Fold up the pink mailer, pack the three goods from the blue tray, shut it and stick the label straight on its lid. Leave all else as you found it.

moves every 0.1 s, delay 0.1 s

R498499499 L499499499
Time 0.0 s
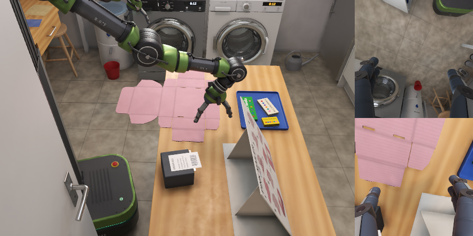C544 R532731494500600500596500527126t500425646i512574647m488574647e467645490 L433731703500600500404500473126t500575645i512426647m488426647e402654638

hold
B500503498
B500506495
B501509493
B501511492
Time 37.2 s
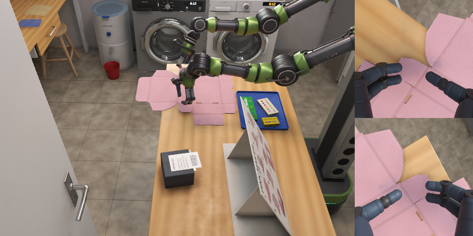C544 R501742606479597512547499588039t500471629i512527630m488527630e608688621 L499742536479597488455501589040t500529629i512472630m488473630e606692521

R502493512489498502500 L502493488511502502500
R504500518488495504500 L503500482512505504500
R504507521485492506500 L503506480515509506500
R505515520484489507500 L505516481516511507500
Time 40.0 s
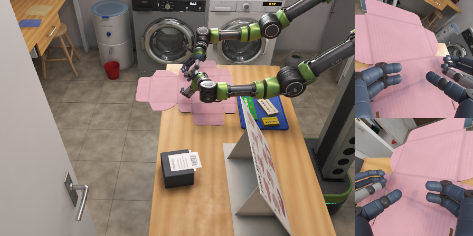C544 R507737583448566446468544584039t500471629i512528630m488528630e617700628 L506736558449566556534456583040t500529629i512472630m488472631e615703515

R526467528507514487500 L528468473492485487500
R531480530508516487500 L532480471492484487500
R534490529508517487500 L534490471492483487500
R537498528509517486500 L536498472492483487500
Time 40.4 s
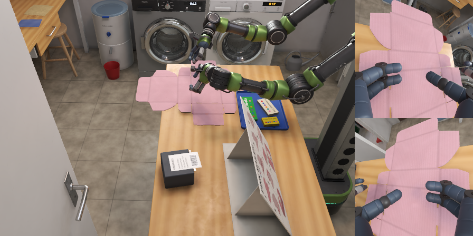C544 R516728594451578462490539592039t500471629i512528630m488528630e627710629 L516728548452578540511461591040t500529629i512472630m488472631e625712514

R539503526509517486500 L539503473491483486500
R541506525509517486500 L541507475491483486500
R542509524509517487500 L542509476490484486500
R543511523510517487500 L542511477490484487500
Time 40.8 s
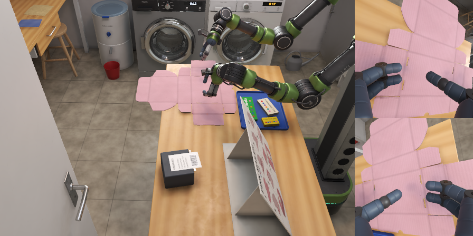C544 R530730603459589480515529595039t500471629i512528630m488528630e637718629 L529731538459589521486471595040t500529629i512472630m488472631e635719514

R543512523510517486500 L542511477490484486500
R543514522510517486500 L542514477490483486500
R542517522510516486500 L542517477490483486500
R538527519508514488500 L538528481491486489500
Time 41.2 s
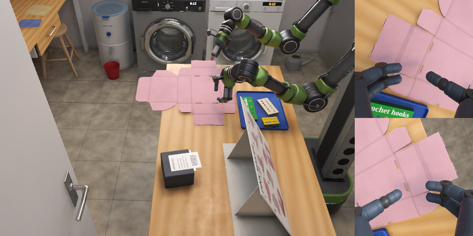C544 R545736611472596498538514592039t500471629i512528630m488528630e646723628 L544736530472596503464486592040t500529629i512472630m488472631e643724515

R529542514506510492500 L529542486494490492500
R519543508504506495500 L519544492496494495500
R509530504 L509530496
hold
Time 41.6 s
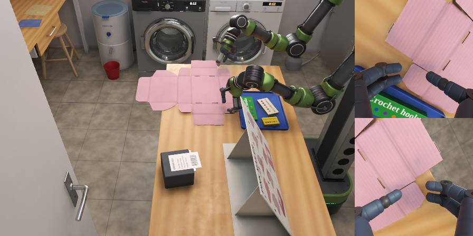C544 R553749615479598505547505588039t500471629i512528630m488528630e654726627 L552749526479598495455495589040t500529629i512472630m488472631e652727516

L501502500
hold
hold
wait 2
R500499499 L500499500
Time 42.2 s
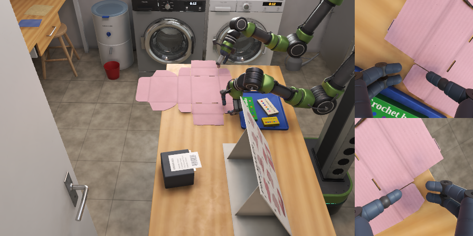C544 R553749615479598506547505588039t500471629i512528630m488528630e654726627 L552750526479598495455495589040t500529629i512472630m488472631e652728516

hold
hold
hold
R503508499 L502508502
R504516497 L504516504
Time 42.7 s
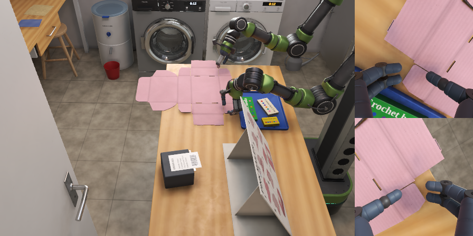C544 R553750615479598506547505588039t500471629i512528630m488528630e654726627 L552750526479598495455495589040t500529629i512472630m488472631e652728516

R504518497 L504518504
R503512497 L503513504
R502506496 L502506505
R501502494 L501502507
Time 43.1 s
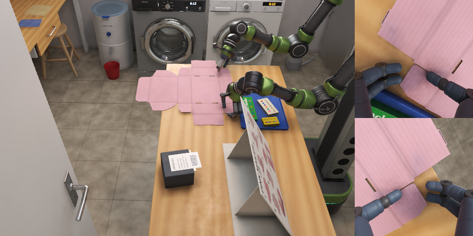C544 R554755614479598506547505588039t500471629i512528630m488528630e656727627 L553755527479598495455495589040t500529629i512472630m488472630e654728516

R501501491 L501501509
R501501490 L501501510
R501501492 L501501508
Lm500503501
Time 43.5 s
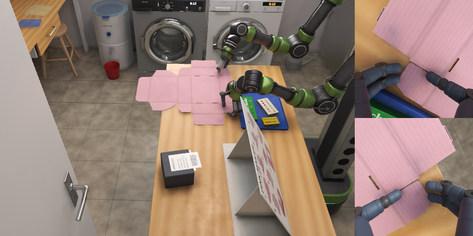C544 R554755611479598506547504588042t500471629i512528630m488532631e656727626 L552755529479598495455495589042t500529629i512472630m488468630e654728517

Rm500495500 L502502504501500500500
Rm500493500 Lm500507500
Rm500492500 Lm500508500
Lm500509499
R502500497502501500500m500490499 L502501504498499500500m500510499
R502497495508501500500 L502498505492499500500m500511499
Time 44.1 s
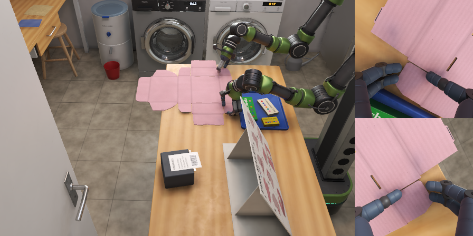C544 R554755611479598506547504588042t500471629i512528630m488533631e655727626 L552755530479598495455495589043t500529629i512472630m488467631e654728517

R502494494512501500500m500489498 L502494506488499500500m500512499
R501491494513500500500m500488497 L502491506487500500500m500513498
R501487494510500501500m500486496 L502488506490500501500m500514496
R501485493507501501500m500485495 L502486506493499501500m500515495
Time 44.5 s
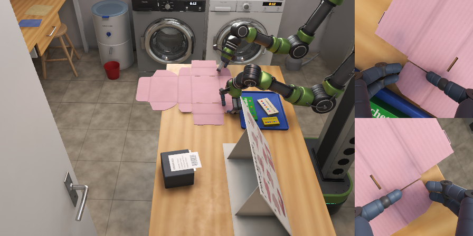C544 R554753611480596519546492588042t500471629i512528630m488534633e654726623 L552753530479596482456507589043t500529629i512472630m488466633e653728519

R501483492503501500500m500484495 L501484508497499500500m500516494
R501482490499501500500m500483494 L501482510501499500500m500517493
R501483489496501500500m500482493 L501482512504499500500
R501484487493501500500m500482493 L501483513507500500500m500518492
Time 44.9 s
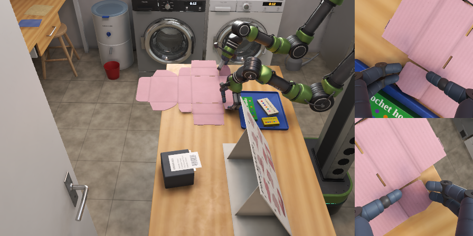C544 R554747609480595523547489588042t500471629i512528630m488533633e652726622 L553747532479595478455510589043t500529629i512472630m488467633e651727520

R500485486491500500500m500482493 L501485514508500500500m500518492
R500487485490500500500m500482493 L500487515510500500500m500517493
R500491487492501500500m500485495 L499491513508499500500m500514495
R499496491495501500500m500489498 L499496509506499500500m500510498
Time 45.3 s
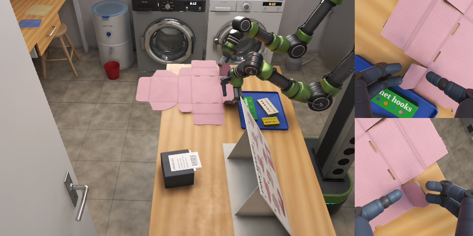C544 R554741605480597514546497589036t500471629i512528630m488522626e650725622 L553742536479597487456502590037t500529629i512472630m488479626e649726520

R499499496m500495500
Rm500500502 Lm500500501
Rm500504503 Lm500497503
Rm500506504 Lm500494504
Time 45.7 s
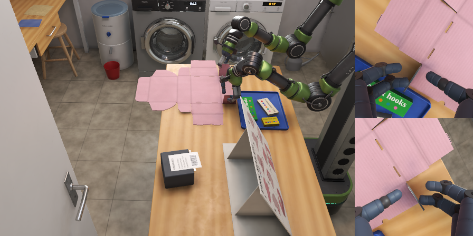C544 R553741603480597511547500588033t500471629i512528630m488516626e650725622 L552741538479597491455499589034t500529629i512472630m488484625e649726520

Rm500508504 Lm500492504
Rm500508503 Lm500492504
Rm500507502 Lm500493503
Rm500506501 Lm500494502
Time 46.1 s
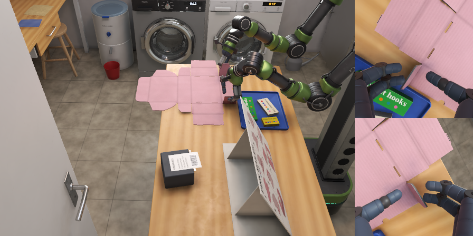C544 R554741603480597511547500588038t500471629i512528630m488525631e650725622 L553741538479597491455499589039t500529629i512472630m488475630e649726520

Lm500496501
Rm500503500 Lm500497500
hold
hold
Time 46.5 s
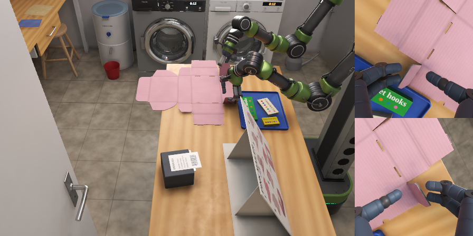C544 R554741603480597511547500588040t500471629i512528630m488530631e650725622 L553741538479597491455499589041t500529629i512472630m488470632e649726520

Rm500499499 Lm500501499
R501499502499500500500 L501499498
R502497508497500500500m500498499 L501497492502500500500m500502499
R502496515494499501500 L501496485505501501500
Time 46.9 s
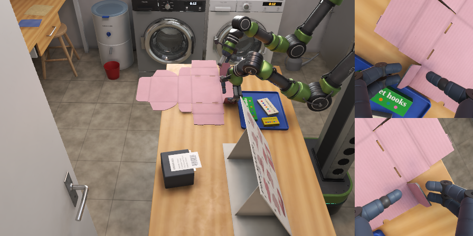C544 R554741604480597510547501588040t500471629i512528630m488530631e650725623 L553741537479597491455498589041t500529629i512472630m488470631e649726520

R502499519491496503500m500498500 L502499480509504502500
R503504521487493505500 L503504479513507504500
R503512520485490506500 L504512480515510506500m500501500
R504519518484488507500 L504519483516512507500
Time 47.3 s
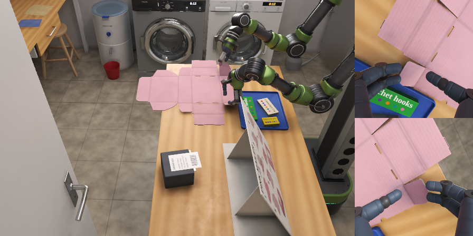C544 R554742610475597495540515590039t500471629i512528630m488528631e654726628 L553742530475597506462485591041t500529629i512472630m488471631e652727515

R504525512484488507500 L503525488516512507500
R504525505486489507500 L503525495515511506500
R503517493489491506500 L503518507511509505500
R503506483493493505500 L503506517507507506500
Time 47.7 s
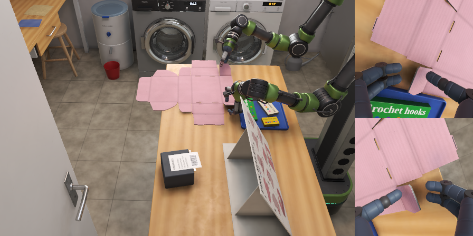C544 R555749613470593477527532591039t500471629i512528630m488528631e659728631 L554750528471592524475468591040t500529629i512472630m488472631e656729512

R503492478497493507500 L504492522503507507500
R504482477499492510500 L505481523502508510500
R504476478499490514500 L505476523501509514500
R505476478498489517500 L505476522502511517500
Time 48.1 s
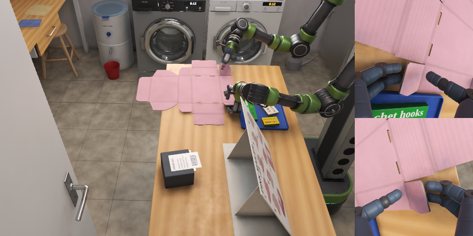C544 R555747605464588470516537591039t500471629i512528630m488528631e661729630 L554747536465588532486462591040t500529629i512472630m488472631e659730513

R505480478497487517500 L505480522503513517500
R505484477496485515500 L505484522504515515500
R503490475495482510500 L504490526505518510500
R502496472494481505500 L503496529506519505500i500501501
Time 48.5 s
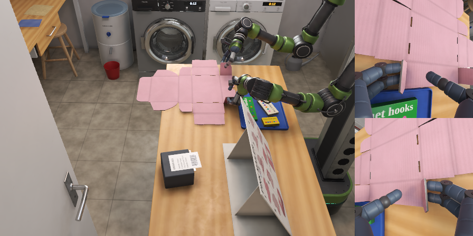C544 R557740597453579461493541591040t500471629i512528630m488528631e663729629 L556740543454579541508458590041t500529629i512471630m488472631e661730514

R500503469493484502500 L501503531507516502500
R500509469493488501500 L500509531508512501500
R501516471493493500500 L501516529507508500500
R502519475494495500500 L501519525506505500500m500501500
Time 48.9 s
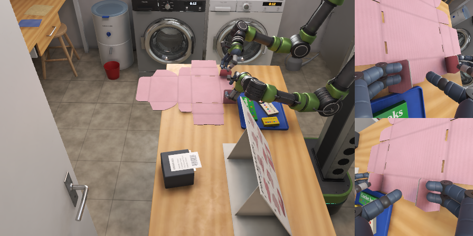C544 R556741586459574447476548585040t500471629i512528630m488529631e659728628 L556742554461574555526452584040t500529629i512472631m488471631e657729515

R502515484 L502515516
R501507492497499500500 L501507509503501500500m500501500
R500494497 L500494502m500501500
R498481501 L498481499
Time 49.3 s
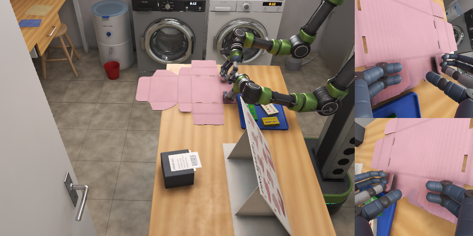C544 R557746581461572442474552581040t500471629i512528630m488528631e659728627 L556746560463571559528448580040t500529629i512472631m488472631e657729516

R493464506500502500500 L493464494500498499500
R485454513502504498500 L486454488498495498500
R475458521506509497500 L475458480494490497500
R467469527510514495500 L466470473490486496500
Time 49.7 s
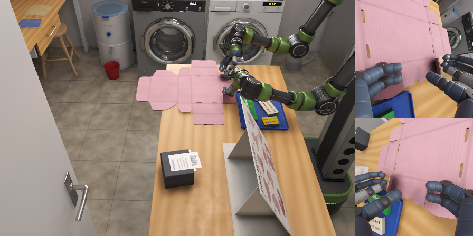C544 R553734584460573444477551583040t500471629i512528630m488528631e653726628 L553734557462572557525448582040t500529629i512472631m488473631e651727515

R461481531513517494500 L461482470487483494500m500499500
R459489531513518493500 L458489469487482493500
R457496530513518492500 L456495471487482492500
R455501529512518491500 L454500472487482491500i500500499
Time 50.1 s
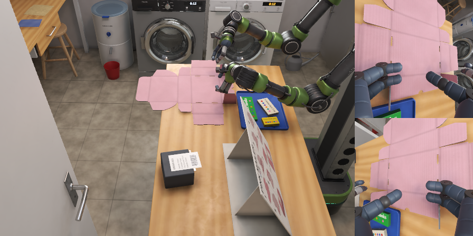C544 R539728594458583463497540592040t500471629i512528630m488528631e641720629 L539728547458582539505460591040t500529629i512472631m488472631e639722514

R453505528512518489500 L452505474488482490500
R452508527512518488500 L451509475488483489500
R452510526512518488500 L450511475489483488500
R451512526511517488500 L450512475489483488500
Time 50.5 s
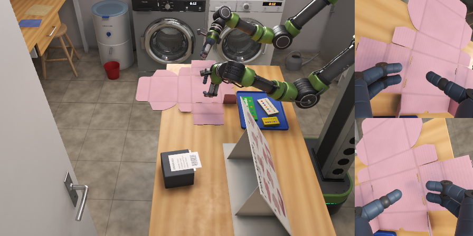C544 R523731605464592483522525594040t500471629i512528630m488528631e627710628 L522731537464592518481474595040t500529629i512473630m488472631e625712514

R451515526511517488500 L450515475489482488500
R453521524510516489500 L453521476489484489500
R465536518508512492500 L464535483491488492500
R478545511506508496500 L477545489494493495500
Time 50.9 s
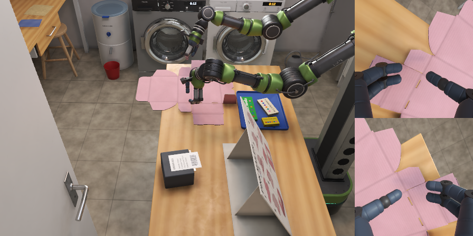C544 R506737614477597501543509590040t500471629i512528630m488528631e611693628 L504737528476597500459490591040t500529629i512472630m488472631e609697515

R491537505 L490536496
L498519499
R501505500500500501500
hold
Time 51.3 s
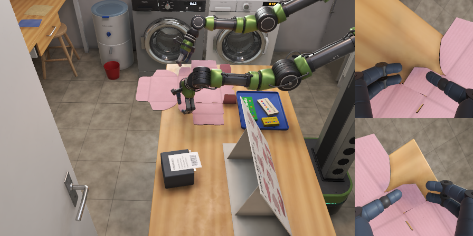C544 R501748616479598506547505588040t500471629i512528630m488528631e608689628 L500748526480598495455495589040t500529629i512472630m488472631e606693515

hold
hold
hold
hold
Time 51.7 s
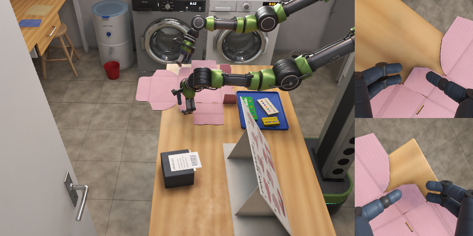C544 R501749616479598505547505588040t500471629i512528630m488528631e608688628 L500749526479598495455495589040t500529629i512472630m488472631e606693515

R503498500
hold
R503499500
hold
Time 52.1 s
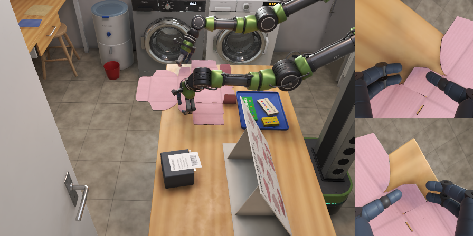C544 R502748616479598505547505588040t500471629i512528630m488528631e609689628 L500749526479598495455495589040t500529629i512472630m488472631e606693515

hold
hold
R504507499 L502507503
R505515497 L503514507
R505517495 L503516510
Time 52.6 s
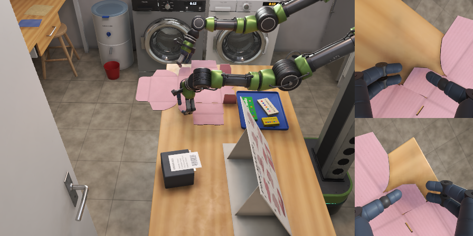C544 R502751616479598505547505588040t500471629i512528630m488528631e609689628 L500751527479598496455495589040t500529629i512472630m488472631e606693515

R503511493 L503511510
R502505491 L502505510
R502501490 L502502510
R502499492 L502500508m500501500
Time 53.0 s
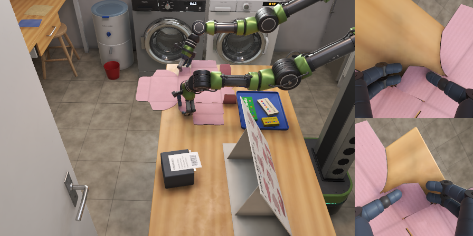C544 R502754613479598505547505588041t500471629i512528630m488530631e609689626 L500754530479598495455495589041t500529629i512472630m488470631e606693517

hold
Lm500505499
Rm500494498 Lm500507498
Rm500493498
Rm500492497 Lm500508497
R503498497504501500500m500491497 L502498503497499500500m500509497
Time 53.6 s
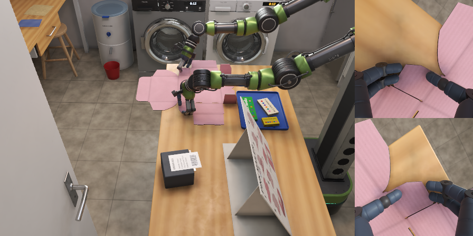C544 R502754612479598506547505588042t500471629i512528630m488533632e609689626 L500754531479598495456495590042t500529629i512472630m488467632e606693517

R503497495510501500500m500490497 L502497505490499500500m500510497
R503494493514500500500m500489497 L502494506486500501500m500511497
R502491493514500500500 L503491506486500501500
R502488493510501500500m500487496 L503488507490500500500m500513496
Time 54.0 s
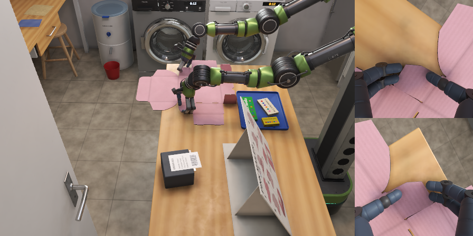C544 R502753612479596518547493588042t500471629i512528630m488533632e609689622 L500753531478596483456506590042t500529629i512472630m488467632e607693521

R502486493506501500500m500486495 L502486507494499500500
R502484491502501500500m500485495 L502484509498499500500m500514495
R502483489498500500500m500485494 L502483510501499500500m500515495
R502484488495501500500m500484494 L502484512505499500500m500515494
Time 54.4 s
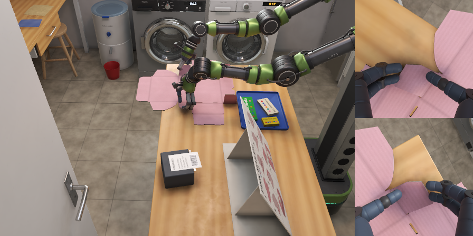C544 R502748610479595523547489588042t500471629i512528630m488532632e609689620 L500748533479595478456511589042t500529629i512472630m488468632e607693523

R502485487493501500500 L502485513507500500500m500516494
R502487486492501500500m500484494 L501486514508500500500
R501488485491500500500m500485495 L501488515509499500500m500515495
R501492487492500500500m500487497 L501491513508499500500m500512497
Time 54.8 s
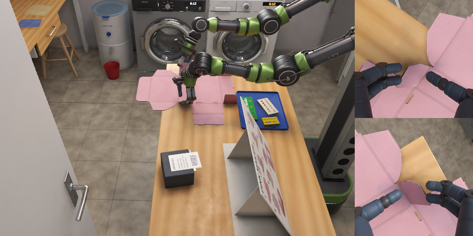C544 R503742606479597515547496588038t500471629i512528630m488524627e609689621 L501742537479597486456503590038t500529629i512472630m488475627e607693522

Rm500491499 L500496509m500509499
R500500496m500496501 Lm500505501
R501499499m500501502 L501500502501500500500m500500502
Rm500504503 Lm500497503
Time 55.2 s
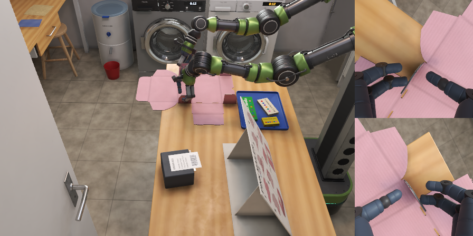C544 R502742604479597511547500588035t500471629i512528630m488518627e609689621 L500742539479597490455499590035t500529629i512472630m488482627e607693522

Rm500505503 Lm500495503
Rm500506503 Lm500494503
Rm500506502 Lm500494502
Rm500506502 Lm500494501
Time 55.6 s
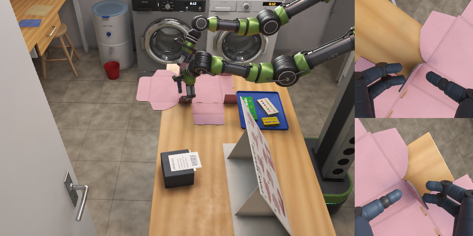C544 R502741604479597511547500588038t500471629i512528630m488525630e609689621 L500741539479597490455499590038t500529629i512472630m488475631e607693522

Rm500505501 Lm500495501
Rm500504501
Lm500498500
hold
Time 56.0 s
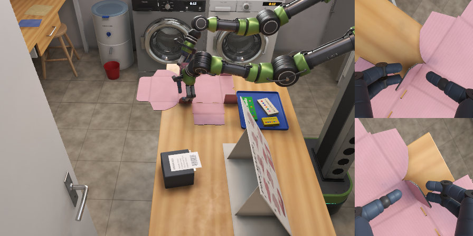C544 R502741604479597511547500588040t500471629i512528630m488529632e609689621 L500741539479597490455499590040t500529629i512472630m488471631e607693522

Rm500500499
R502498501499500500500 L501498499
R502496507497500500500m500499499 L501496493502500500500
R502495514495500500500 L502495486505500500500m500501499
